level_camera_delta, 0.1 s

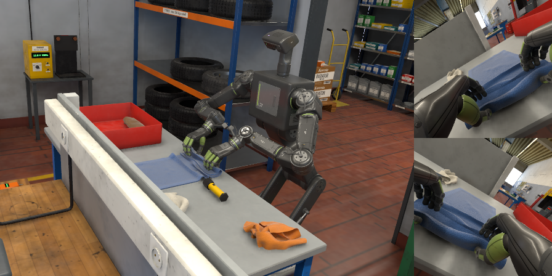R -5 790 1842, -16 94 -30, -81 -30 -51, 30, tips 15 25 124, 21 69 125, 4 69 125, -13 69 122, -28 71 109. L 78 790 1719, -33 94 0, 82 29 50, 29, tips 15 -25 124, 21 -69 125, 4 -69 125, -12 -70 121, -27 -71 109. Base. Camera 1670, 3 36 93, 100 -8 0

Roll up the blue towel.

R507500504499500501501t500500500i500500500m500500500r500500500l500500500 L506499504500500501501t500501500i500500500m500500500r500500500l500500500 B500500500
